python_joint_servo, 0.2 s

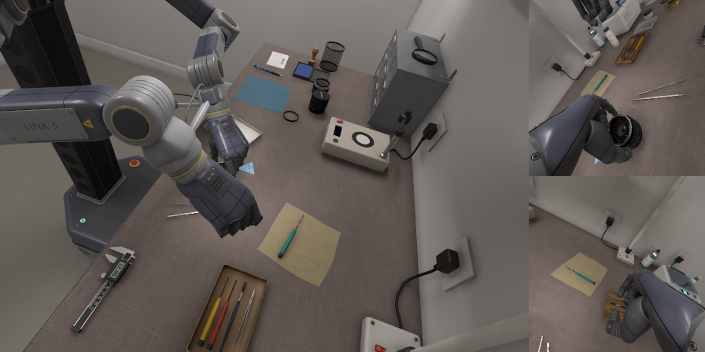R joints 59 78 -74 80 65 -66 31, 609 -342 162, 2 15 -99, 99 -17 0, 13, tips 17 28 106, 18 67 108, 7 44 74, -10 41 66, -22 39 59. L joints -3 62 -74 72 36 -64 39, 520 -151 43, 1 -1 -100, -81 58 -2, 44, tips 15 -7 125, 15 -87 126, 6 -44 75, -10 -40 66, -21 -39 60. Torso joints 539. Camera 685 -605 596, -8 65 -75, 94 30 16
right.servo_j([1.033, 1.367, -1.295, 1.388, 1.135, -1.159, 0.540])
right.gripper.move(0.013)
right.move_thumb(0.017, 0.028, 0.106)
right.move_index(0.018, 0.067, 0.108)
right.move_middle(0.007, 0.044, 0.074)
right.move_ring(-0.010, 0.041, 0.066)
right.move_little(-0.022, 0.039, 0.059)
left.servo_j([-0.053, 1.081, -1.291, 1.257, 0.621, -1.116, 0.672])
left.gripper.move(0.044)
left.move_thumb(0.015, -0.007, 0.125)
left.move_index(0.015, -0.087, 0.126)
left.move_middle(0.006, -0.044, 0.075)
left.move_ring(-0.010, -0.040, 0.066)
left.move_little(-0.021, -0.039, 0.060)
torso.move(0.539)

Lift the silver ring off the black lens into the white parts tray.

right.move_thumb(0.017, 0.027, 0.106)
right.move_middle(0.007, 0.044, 0.073)
right.move_ring(-0.010, 0.041, 0.065)
right.move_little(-0.021, 0.040, 0.059)
left.servo_j([-0.053, 1.087, -1.286, 1.263, 0.626, -1.126, 0.670])
left.move_thumb(0.015, -0.006, 0.125)
left.move_index(0.015, -0.088, 0.126)
left.move_ring(-0.011, -0.040, 0.066)
